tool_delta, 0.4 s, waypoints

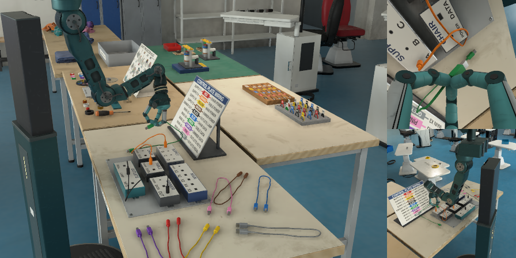R -183 773 1968, -30 95 -2, -69 -20 69, 1, tips 0 -10 137, 6 3 133, -8 5 137. Base. Camera 1744, 0 37 93, 100 0 0

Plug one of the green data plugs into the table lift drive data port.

R536386475514489499499t500508494i495497496m512493491 B500500500
